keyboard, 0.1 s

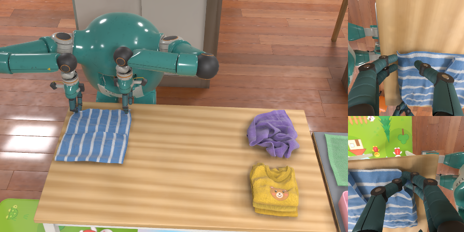R -367 1184 1307, 0 100 5, 5 -5 100, 0, tips 0 -5 145, 12 -1 145, -12 4 147. L -164 1164 1308, 0 100 -1, 0 -1 -100, 35, tips 0 27 145, 12 -26 147, -12 -25 147. Base. Camera 1993, 1 68 73, 100 -2 0

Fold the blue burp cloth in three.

L> a1 f3 x1
